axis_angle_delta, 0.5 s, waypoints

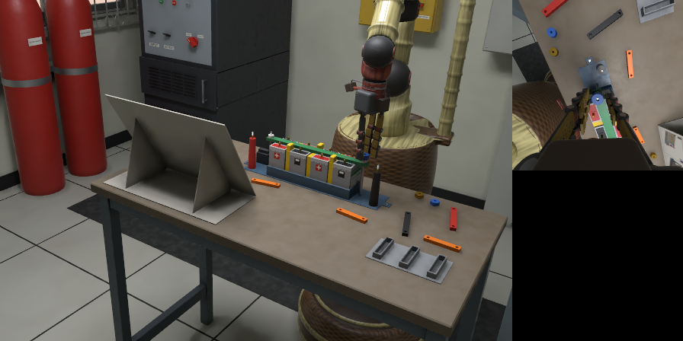R 445 48 145, 1 -1 -100, 93 -36 1, 34. Base. Camera 1799 413 713, -80 -42 -42, -47 88 2

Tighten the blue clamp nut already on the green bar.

position: -0.1 0.0 0.0; rotation: 0.00 0.01 1.00 48.2; gripper: 0.0
base: 0.0 0.0 0.0
